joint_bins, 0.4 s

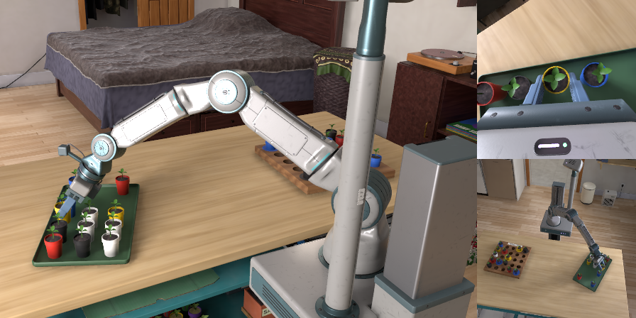R joints -36 53 16 73 0 21 -21, 561 564 60, 25 52 -82, 89 -45 -1, 40. Torso joints 504. Base. Camera -780 771 779, 81 -44 -40, -46 -89 3

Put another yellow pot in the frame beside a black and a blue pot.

134 99 127 132 131 152 134 2 128 128 128 128
